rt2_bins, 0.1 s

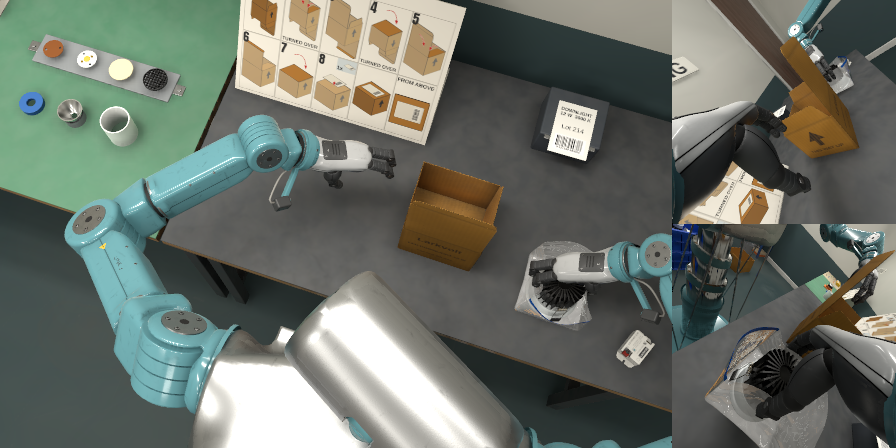R 415 -266 902, -4 0 -100, -10 100 0, 76, tips 15 -2 124, 21 88 126, 4 88 125. L 460 128 995, 14 -27 -95, -44 84 -31, 78, tips 15 0 124, 21 -93 125, 4 -93 125. Base. Camera 10 18 2102, 30 11 -95, 33 -94 0

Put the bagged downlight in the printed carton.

0 132 132 140 128 128 128 94 128 128 128 128 128 128 128 128 128 128 128 128 128 128 128 47 128 128 128 128 128 128 128 128 128 128 128 128
